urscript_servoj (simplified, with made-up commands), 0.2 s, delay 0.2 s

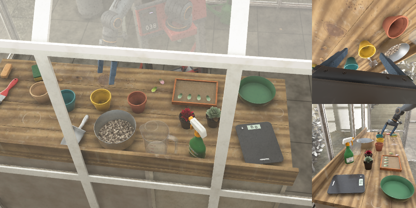R joints 61 10 108 10 36 16, 387 -533 145, 30 -33 -89, 95 15 27, 128. Torso joints 567. Camera 1729 -769 1522, -60 22 -77, 38 92 -4
servoj([1.0695, 0.1819, 1.8850, 0.1797, 0.6312, 0.2782])
rq_move(0)
set_torso([0.567])

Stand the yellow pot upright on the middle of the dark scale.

servoj([1.0000, 0.2322, 1.9336, 0.0206, 0.3747, 0.0721])
